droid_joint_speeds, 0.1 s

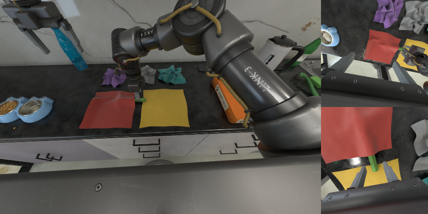R joints 110 -20 -122 69 -59 31 94, 522 97 60, 0 0 -100, 100 -4 0, 48. L joints 145 28 -136 90 -77 47 138, 525 326 314, 0 0 -100, 0 -100 0, 110. Torso joints 684. Base. Head -3 56. Camera 121 -3 518, 56 -3 -83, -5 -100 0

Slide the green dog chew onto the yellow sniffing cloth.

[-0.04, 0.02, 0.05, 0.06, -0.03, -0.16, -0.03, 0.56, 0.00, 0.00, 0.00, 0.00, 0.00, 0.00, 0.00, 0.00, 0.000, 0.000, 0.000, 0.00, 0.00, 0.00]
